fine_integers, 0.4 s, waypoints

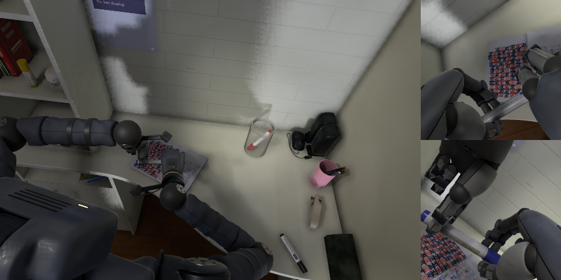R 487 -85 153, 49 10 -86, 85 15 50, 17, tips 15 31 124, 24 63 125, 6 63 125, -10 40 66, -21 39 60. L 475 -1 154, -26 -4 -97, -95 -17 26, 12, tips 15 -34 124, 23 -61 125, 6 -61 125, -10 -42 56, -22 -41 51. Camera -19 -201 957, 61 -2 -79, 8 -99 9
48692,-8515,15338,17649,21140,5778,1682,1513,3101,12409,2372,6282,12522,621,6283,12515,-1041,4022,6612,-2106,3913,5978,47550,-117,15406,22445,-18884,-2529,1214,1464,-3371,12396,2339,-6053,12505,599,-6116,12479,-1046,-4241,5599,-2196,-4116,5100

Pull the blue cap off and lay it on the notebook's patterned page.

48693,-8516,15346,17648,21139,5780,0,1607,3854,12256,2332,6042,12438,624,6011,12421,-996,4024,6327,-2055,3913,5731,47550,-115,15409,22445,-18885,-2527,0,1513,-4247,12128,2275,-5692,12394,646,-5749,12396,-1068,-4264,5577,-2151,-4117,5091
